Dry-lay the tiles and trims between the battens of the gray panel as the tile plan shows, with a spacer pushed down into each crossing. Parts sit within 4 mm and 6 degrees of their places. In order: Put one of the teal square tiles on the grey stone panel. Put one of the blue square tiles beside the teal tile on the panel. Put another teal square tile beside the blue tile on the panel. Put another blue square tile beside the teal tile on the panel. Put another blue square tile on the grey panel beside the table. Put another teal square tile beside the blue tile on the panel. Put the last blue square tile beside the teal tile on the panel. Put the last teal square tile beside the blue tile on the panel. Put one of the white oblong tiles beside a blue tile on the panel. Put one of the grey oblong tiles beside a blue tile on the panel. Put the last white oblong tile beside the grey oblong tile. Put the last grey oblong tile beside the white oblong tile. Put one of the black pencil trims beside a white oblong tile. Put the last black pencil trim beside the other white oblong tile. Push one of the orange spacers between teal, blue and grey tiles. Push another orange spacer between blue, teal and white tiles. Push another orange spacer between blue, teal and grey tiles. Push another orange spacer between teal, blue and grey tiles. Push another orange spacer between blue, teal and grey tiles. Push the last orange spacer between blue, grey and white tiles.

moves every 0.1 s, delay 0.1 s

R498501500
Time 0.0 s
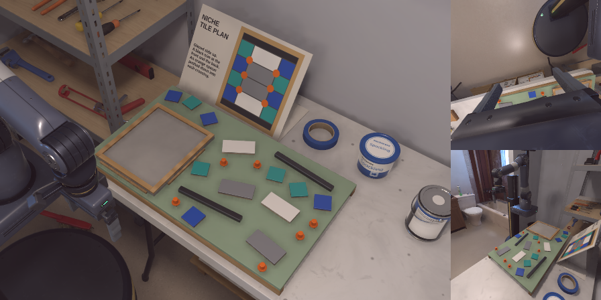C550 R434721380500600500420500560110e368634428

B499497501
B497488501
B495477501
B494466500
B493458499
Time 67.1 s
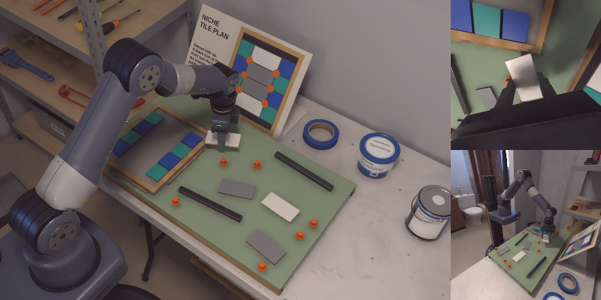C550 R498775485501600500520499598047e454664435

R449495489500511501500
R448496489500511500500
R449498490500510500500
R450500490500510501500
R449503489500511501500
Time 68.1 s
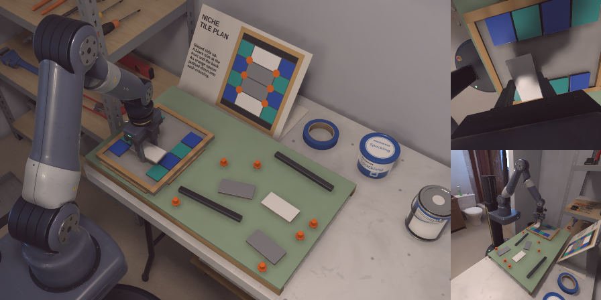C550 R444777475501600500556499583047e427648431

R489509497500503500500
hold
R500499499
hold
hold
R500502500
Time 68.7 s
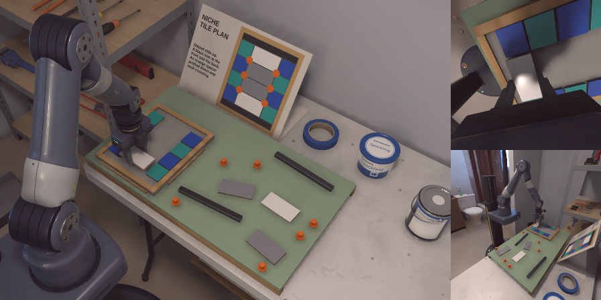C550 R438781473500600500561500579047e424649434

R500505500
R500508499
R500509499500500501510
R500506499500500501506
R501501499501500500500
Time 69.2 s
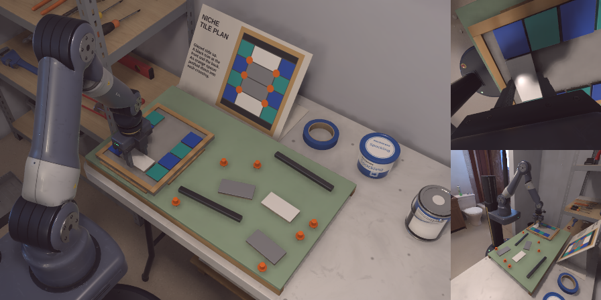C550 R438784473500600500561500579049e425651437

hold
R500498499
R500492500
R502484499500499500507
R512480495500498500500
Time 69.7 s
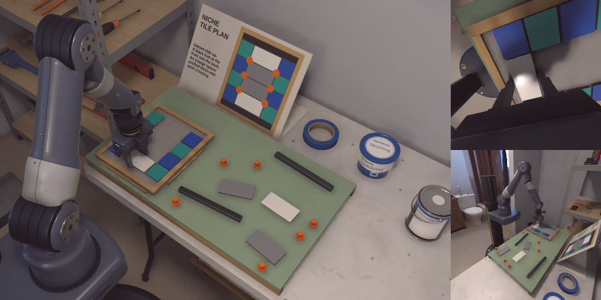C550 R438783474500600501561500579053e425651436

R523480490500497500500
R535483487500495500500
R544486485500493500500
R548491483500493500500
R548494482500493500500
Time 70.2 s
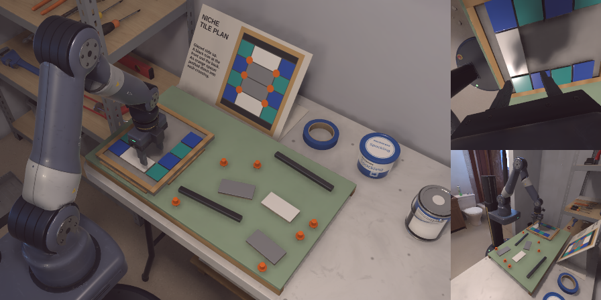C550 R455773468500600501553499585060e433646425

R548497482499493499500
R548499483499493499500
R548500483500493499500
R548502482500493500500
R548504482500493500500
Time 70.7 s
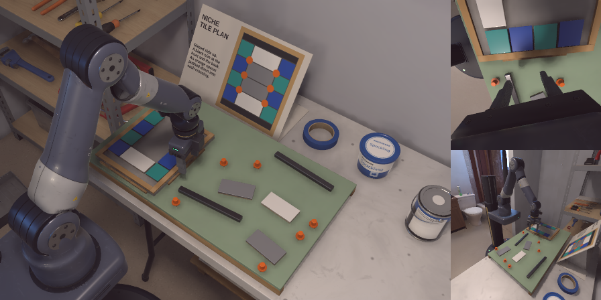C550 R479772459500600501543500590060e443648421

R547507483500493499500
R545510484500493499500
R540512486500493499500
R531514488500494499500
R520514492500496499500
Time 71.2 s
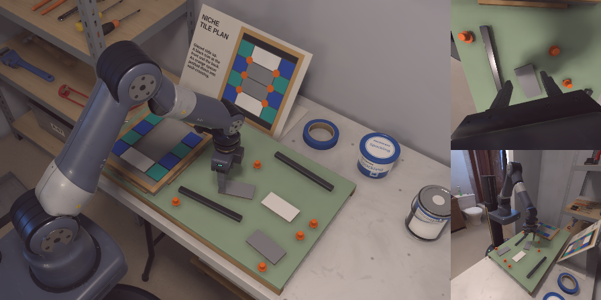C550 R506777450500600501529499596060e461657418

R510509496
R503503498500499500500
hold
hold
R499508500
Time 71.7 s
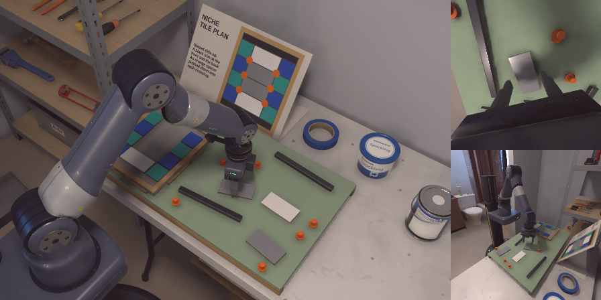C550 R510781448500600501526499597060e463660418

R499517500
R499516499
R499510499
R499505499
R500501500
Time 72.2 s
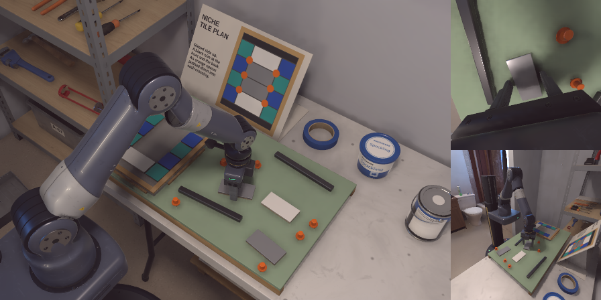C550 R510787448500600500526500597060e466663420

hold
R500499499500500500478
hold
hold
R499499500
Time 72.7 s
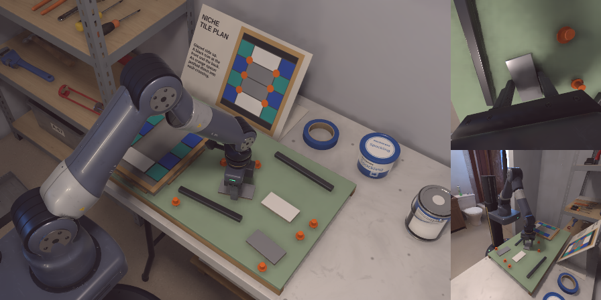C550 R510788448500600500526500597048e466664420

hold
hold
hold
R500490499
R499480500
R492475506500502500500
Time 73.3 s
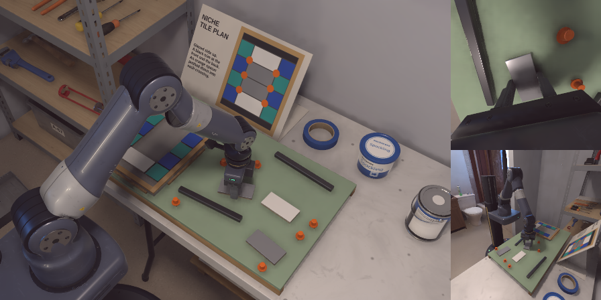C550 R510786448500600500526500597047e465663420

R483476513500504500500
R474479521500505500500
R467484526500506500500
R463488529500507500500
R462491530500508500500
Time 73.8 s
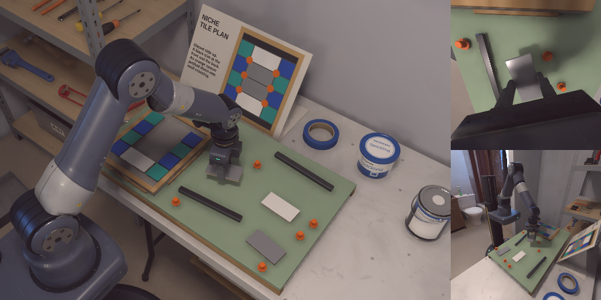C550 R499775457500600500533500594047e455655421

R461495530500507500500
R461497530501507501500
R462499530501507501500
R462501530500507500500
R462503531500507500500
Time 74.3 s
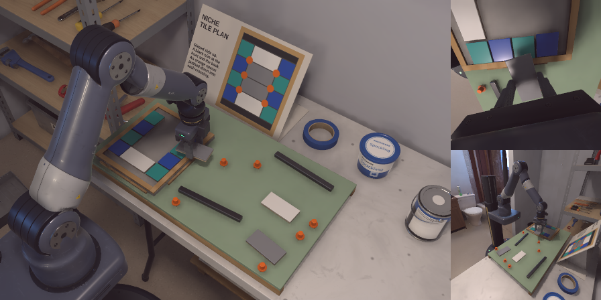C550 R478772474500600500546500589047e443653429

R462505530501507500500
R465508528501507500500
R469511524500507501500
R476513518500506501500
R484513512501504500500
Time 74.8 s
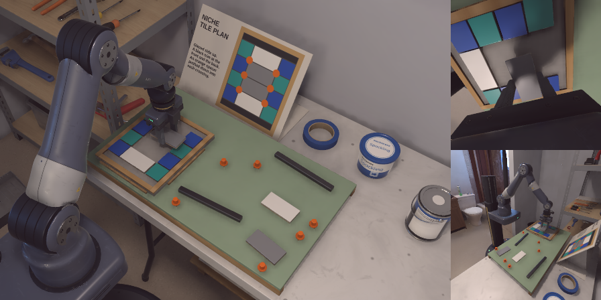C550 R459777490500600500558500581047e434656439

R492508506501502500500
hold
hold
hold
hold
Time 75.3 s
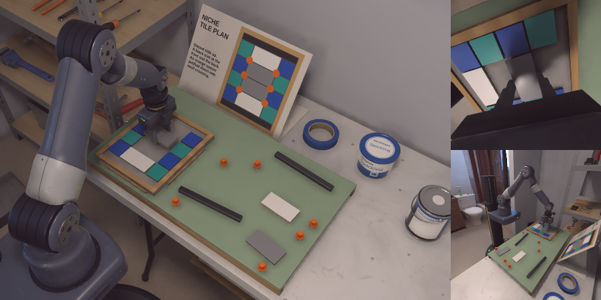C550 R454781494500600500561500579047e432659443

hold
R501499499
hold
R501499499
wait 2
R500502499
R500506499
R500508499
R500508499500500500510
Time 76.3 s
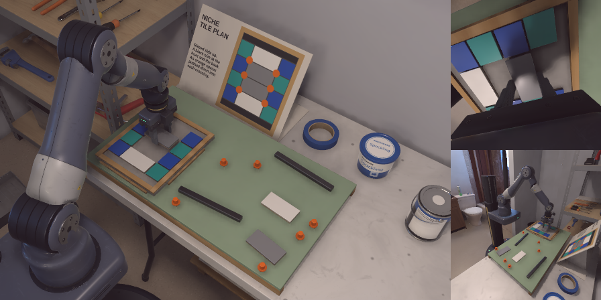C550 R455782494500600500561500579047e433660444

R499505498500500500506
hold
R500499499
R500498500
R500492499
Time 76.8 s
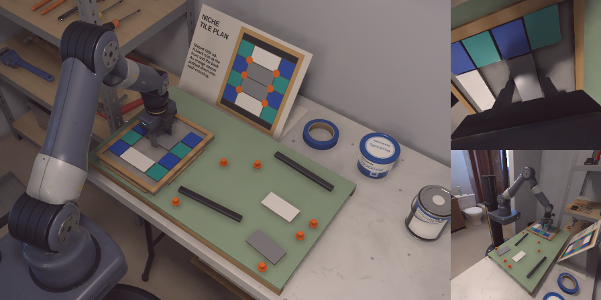C550 R454784494500600500561500579053e433661445

R502484498500500500540
R509482493500496500540
R517483487500491500540
R526485480500486500540
R532488476500484500539
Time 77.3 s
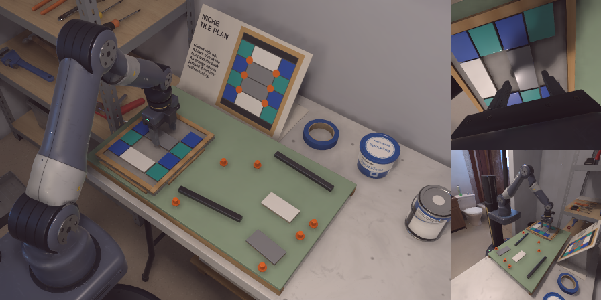C550 R458777491500600500556500583071e434657440

R535491474500483500500
R535493474500482500500
R536495473500482500500
R536496473500482500500
R536497473500483499500
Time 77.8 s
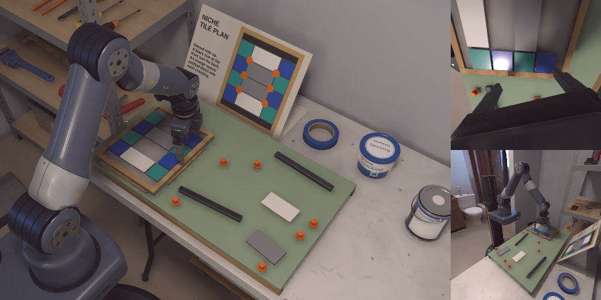C550 R477773477500600501526499597110e443654431

R537497473500483499500
R536498474500482500500
R536499474500482500500
R536500473499483499500
R536501473499482499500
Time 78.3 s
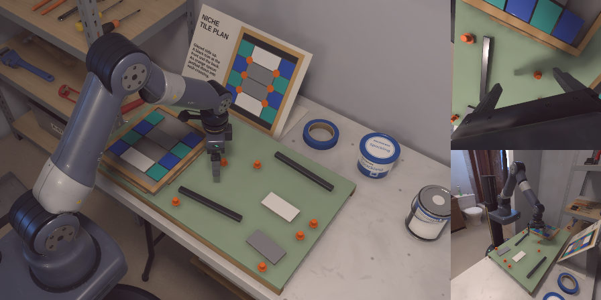C550 R497772463500600501492499600110e453655423

R536502473500482500500
R536502474500483500500
R536503474500483499500
R536504473500482499500
R536505473500482499500
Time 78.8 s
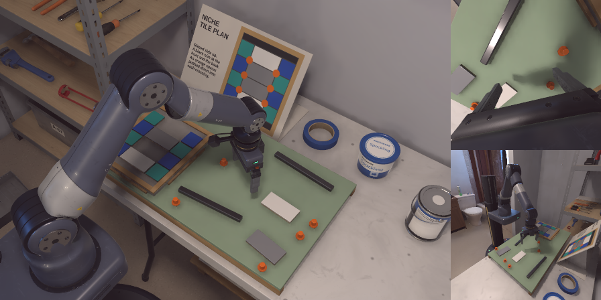C550 R519774447500600501457499590110e466660415

R535506474500482499500
R531508477500483500500
R528510479500483500500
R521511483500486499500
R515511488500490499500
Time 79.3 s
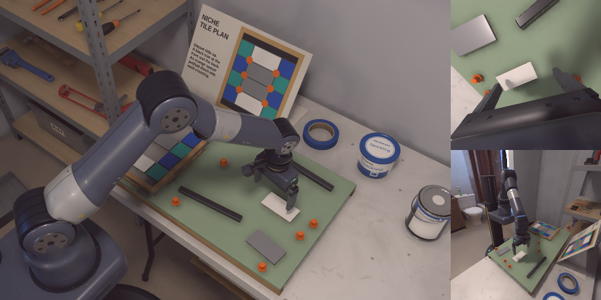C550 R536777436500600501432499573110e475667410

R507507494500494499500
hold
hold
hold
hold
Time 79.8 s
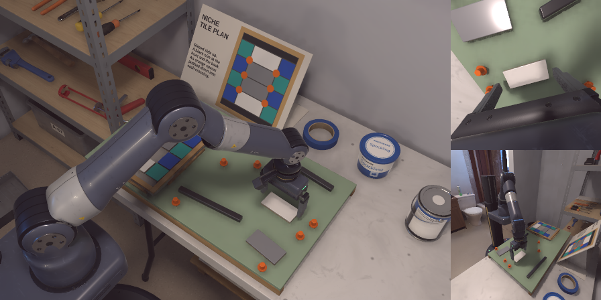C550 R540781432501600501424500566110e478670409

hold
R499499500
hold
R499499500
R499499500
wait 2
R499508500
R499515500
R499515500
R499510499
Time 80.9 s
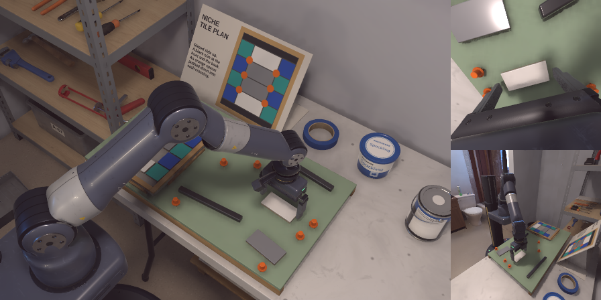C550 R540785433501600501425500566110e479673410

R499504499
hold
hold
R499499500500500500480
hold
hold
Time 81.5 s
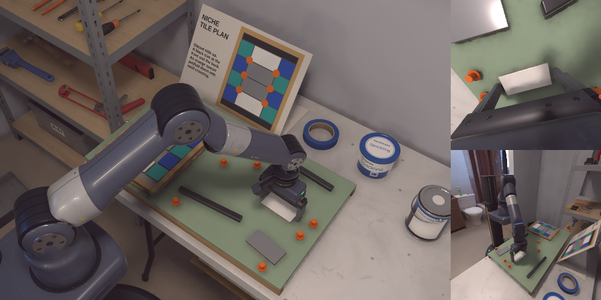C550 R540787433501600501425500566109e479674410

hold
hold
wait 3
R500490499
R499480500
R490476508
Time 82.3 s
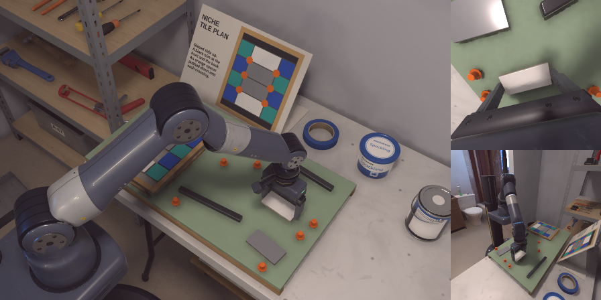C550 R540784433501600501425500566098e479673410

R480477518
R470480527499499500500
R464484533
R461489535
R460491535501499501500
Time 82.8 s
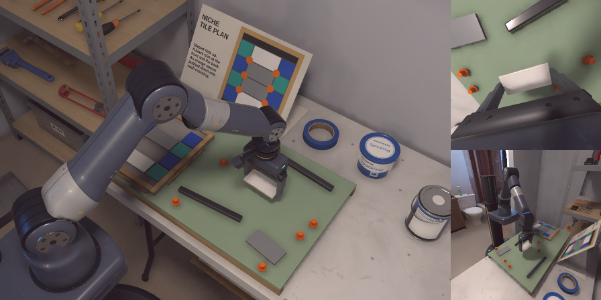C550 R523774448501600500424501565098e466662416

R460493536
R460495537500499500500
R460497536500499500500
R460497535
R460498535
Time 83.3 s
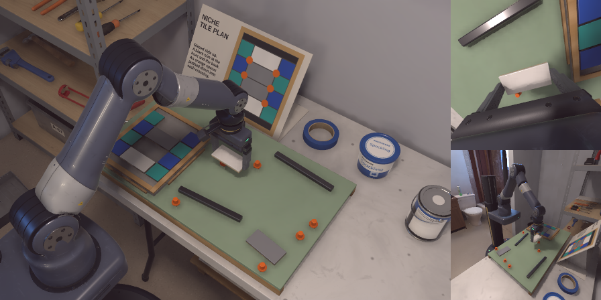C550 R503772466501600500423501564098e457658424

R460500535501499500500
R460501536
R460502536500499501500
R461504535500499501500
R460506535
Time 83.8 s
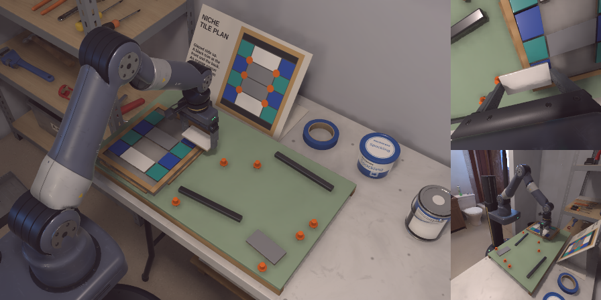C550 R482773486500600500422500563098e446658434

R462507534501499500500
R466509531
R473512523500499500500
R481512516
R491507508
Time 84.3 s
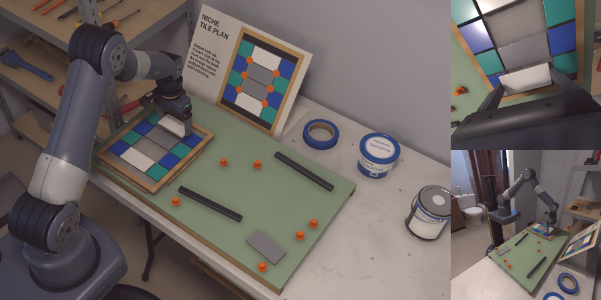C550 R463778503501600500421501561098e437663445

hold
R500499499
hold
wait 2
R501499498
hold
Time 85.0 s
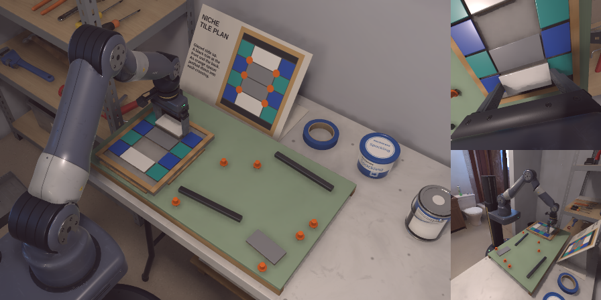C550 R462780504501600500421500561098e436665447

hold
hold
R500502498
R500505498
R500505498
R500504499501500500510
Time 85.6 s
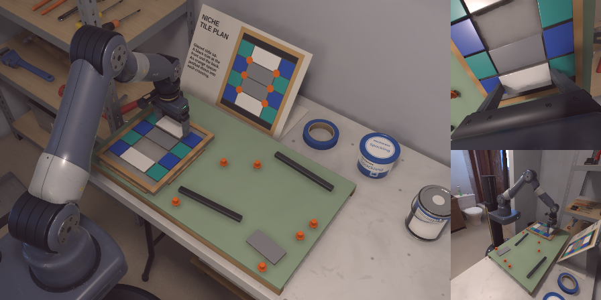C550 R462782504501600500421500561098e436666448

R500502499501500500505
hold
hold
R500498499
R500491499
R501484497500500500507
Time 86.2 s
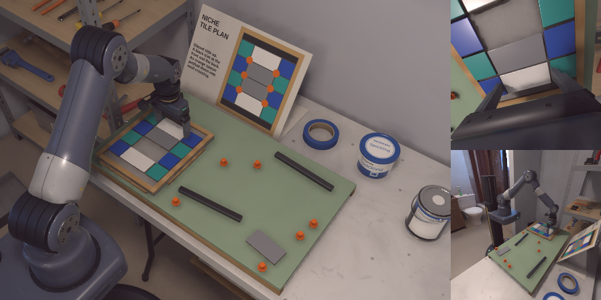C550 R462782504500600501421500561103e436666448

R508481486
R516482474
R523484464500501500500
R528487456500502500500
R530491453500502500500
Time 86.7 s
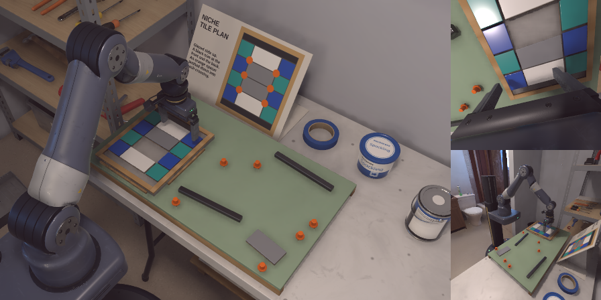C550 R470773491501600501422500562110e438658439

R530493453500502500500
R530495453
R530497453499502500500
R529498453
R530498453
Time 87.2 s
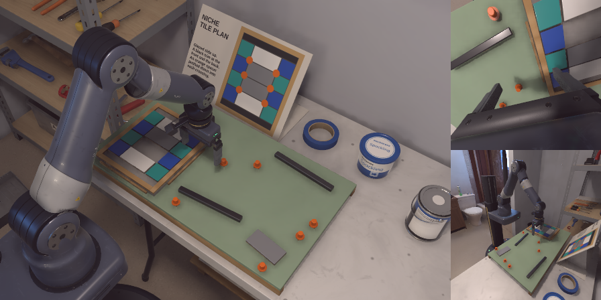C550 R487771466500600501424499565110e446652425

R530499453500502499500
R530501453
R530501452499502500500
R530502453499502500500
R530503453
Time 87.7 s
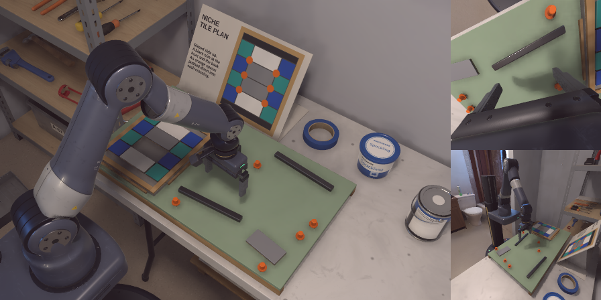C550 R503771440500600501426500567110e454650412

R530505453500501500500
R529506454500502500500
R529508455
R528510456499502499500
R525512459
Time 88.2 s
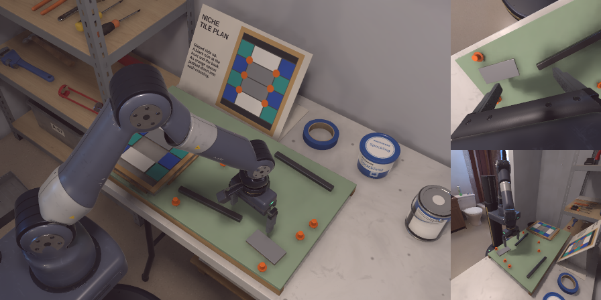C550 R520775415500600501428499569110e464653400

R520514468500501499500
R514515478500501499500
R507509488
R501502496
hold
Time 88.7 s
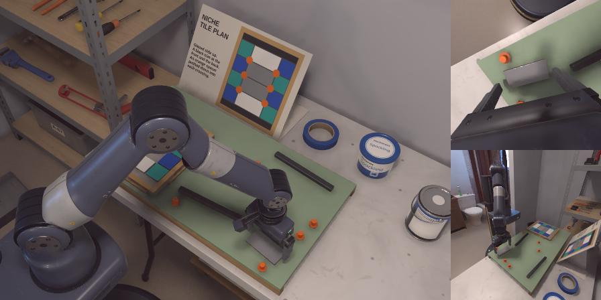C550 R528781402501600501429500570110e473660393

hold
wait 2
R499500501
R499500502
hold
R499499500
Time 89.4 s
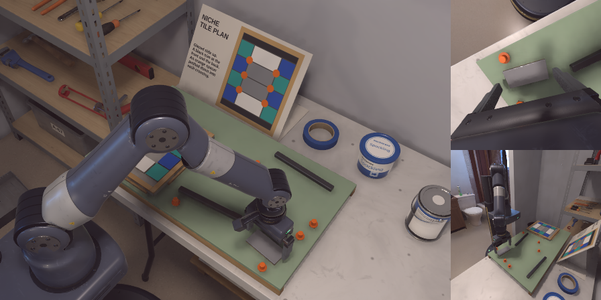C550 R528781402501600501429500570110e473659394

hold
hold
R499508499
R499516499
R499515500
R500509500
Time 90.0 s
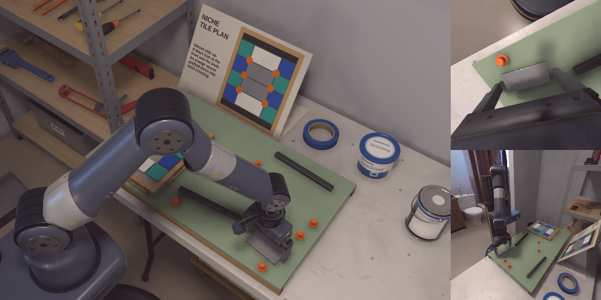C550 R528786402501600501429500570110e475662394

R499504500
hold
hold
R500500500500500500480
hold
hold
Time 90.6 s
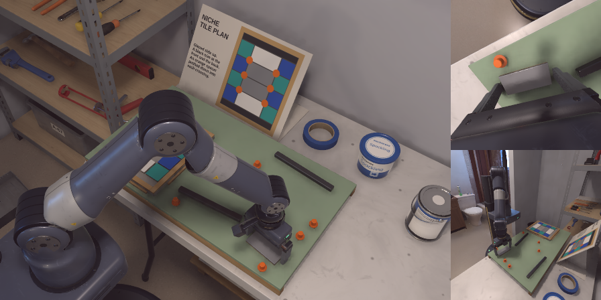C550 R528787402501600501429500570108e476663394

hold
hold
hold
R499489500
R497479501
R490476509
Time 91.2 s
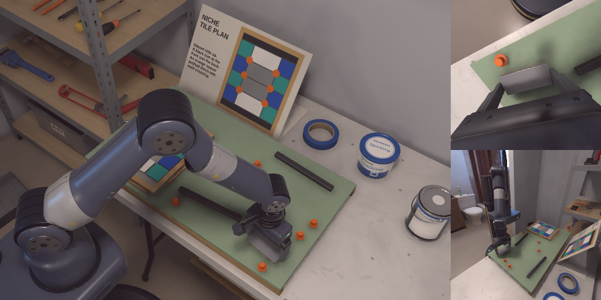C550 R528784402501600501429500570098e475662394

R482478518
R472481528500499500500
R466485534500498500500
R463489536500498501500
R462492536
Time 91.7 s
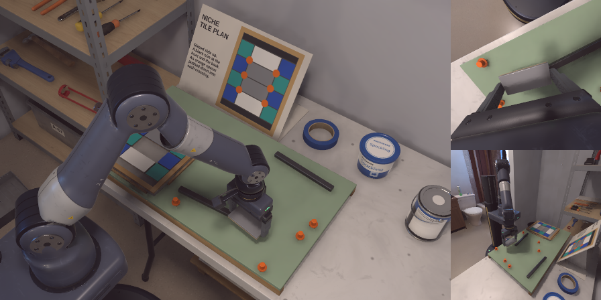C550 R514774416501600500428501569098e463652399

R462494537500499500500
R463495537500498500500
R462496537501498501500
R463497537501498501500
R462498538
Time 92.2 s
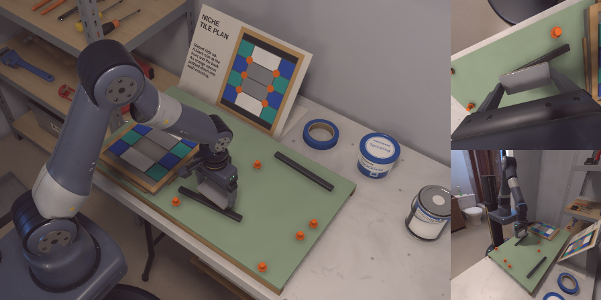C550 R493772436501600500426500567098e451647409

R463499537500498500500
R462500537
R462501537501498500500
R462502538
R463503537501498501500
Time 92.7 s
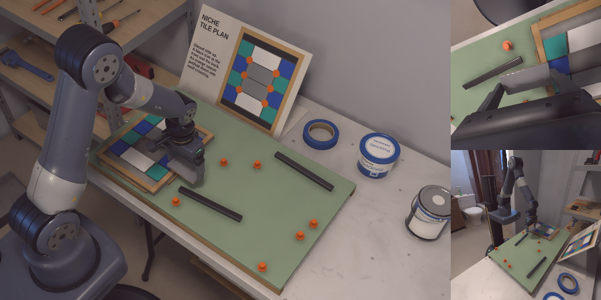C550 R473772457501600500424501564098e440646419

R462504538
R462506537500498501500
R464508535
R468510532501499500500
R475512525501499500500
